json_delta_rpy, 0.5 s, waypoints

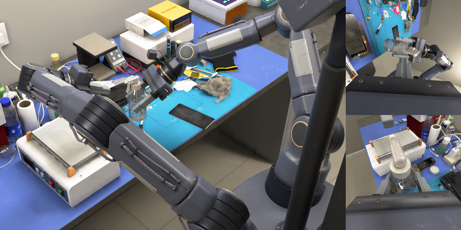R 559 16 924, 33 74 -59, 91 -40 0, 56. L 576 105 1009, -18 -85 -50, -10 -49 87, 0. Camera -346 761 1847, 54 -55 -64, -71 -71 1

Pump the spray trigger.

{"right": {"position": {"x": 0.0, "y": -0.2, "z": 0.2}, "grip": 0.42}, "left": {"position": {"x": -1.0, "y": -3.9, "z": -2.5}}}
